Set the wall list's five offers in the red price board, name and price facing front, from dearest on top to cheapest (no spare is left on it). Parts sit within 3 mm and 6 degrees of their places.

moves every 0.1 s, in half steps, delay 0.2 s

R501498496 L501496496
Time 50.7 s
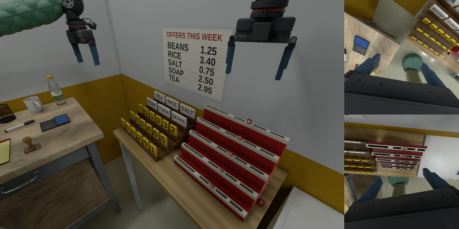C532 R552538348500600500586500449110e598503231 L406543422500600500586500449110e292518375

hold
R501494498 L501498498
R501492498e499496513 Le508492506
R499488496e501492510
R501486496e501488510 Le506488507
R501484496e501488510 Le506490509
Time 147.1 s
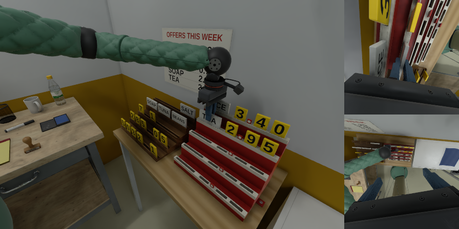C532 R553456348500600500586500449110e598421231 L535589373500600500425500433017e414521409

hold
hold
L498496499
hold
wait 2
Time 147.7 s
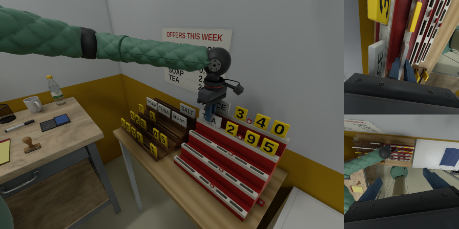C532 R553456347500600500586500449110e598421231 L535589373500600500425500433013e414521409

L498484499500500500509
L498468499
L496448499
L492438500
L478448504e490472509
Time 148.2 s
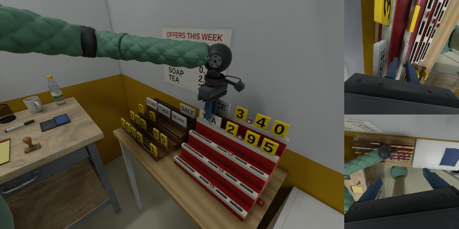C532 R553456348500600500586500449110e598421231 L535584373500600500425500434022e414518410

L459468509e472480512
L432496518
L413516524
L402530527
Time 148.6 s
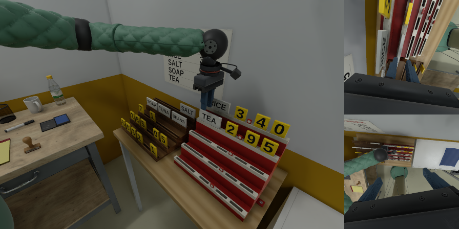C532 R553456347500600500586500449110e598421231 L527577375500600500425500434022e406514413

L400536527
L401542525
L407542523e416512502
L405546524
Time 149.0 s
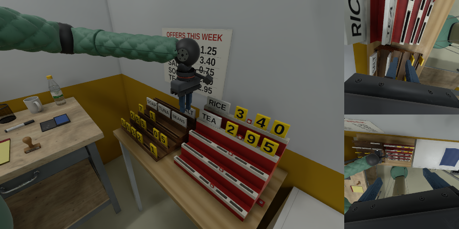C532 R553456348500600500586500449110e598421231 L506585381500600500425500434022e385518415

L407550525
L415556523
L423560521
L440562514
